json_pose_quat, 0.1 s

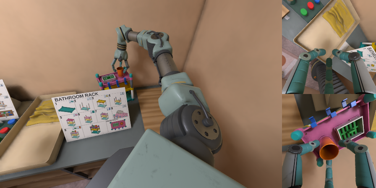R 577 -532 294, 14 15 -98, 98 13 16, 58, tips 0 -37 147, 32 18 147, -32 19 147. L 722 172 313, 28 -37 -89, 44 -77 46, 21, tips 0 19 146, 16 -9 147, -16 -9 147. Base. Head -56 43. Camera 75 -70 673, 41 -60 -69, -83 -56 0
{"right": {"position": [0.577, -0.532, 0.294], "rotation": [0.003, 0.651, 0.752, 0.103], "gripper": 0.058, "thumb": [0.000, -0.037, 0.147], "index": [0.032, 0.018, 0.147], "middle": [-0.032, 0.019, 0.147]}, "left": {"position": [0.722, 0.172, 0.313], "rotation": [0.220, 0.937, 0.254, 0.091], "gripper": 0.021, "thumb": [0.000, 0.019, 0.146], "index": [0.016, -0.009, 0.147], "middle": [-0.016, -0.009, 0.147]}, "base": [0.000, 0.000, 0.000], "head": [-0.973, 0.756]}

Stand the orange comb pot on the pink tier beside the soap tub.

{"right": {"position": [0.577, -0.532, 0.298], "thumb": [0.000, -0.036, 0.146], "index": [0.032, 0.018, 0.146]}, "left": {"position": [0.722, 0.171, 0.312], "gripper": 0.022}}
